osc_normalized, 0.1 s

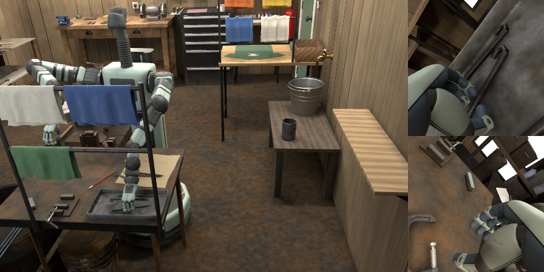R 426 -263 885, -1 0 -100, 100 -1 -1, 39, tips 12 13 104, 18 65 105, 3 65 105, -11 65 102. L 665 229 721, 0 1 -100, -99 -16 0, 6, tips 14 -26 90, 15 -53 91, 6 -37 62, -8 -34 55. Base. Camera 1741 892 1724, -85 -24 -47, -25 97 -4

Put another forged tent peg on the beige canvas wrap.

[0.000, 0.000, 0.000, 0.000, 0.000, 0.000, 0.02, 0.000, 0.000, 0.000, 0.000, 0.000, 0.000, 0.000, 0.000, 0.000, 0.000, 0.000, 0.000, 0.000, 0.000, 0.000, 0.000, 0.000, 0.000, 0.97, 0.000, -0.012, 0.000, 0.000, 0.013, -0.001, 0.000, 0.000, 0.000, 0.000, 0.000, 0.000, 0.000, 0.000, 0.000]
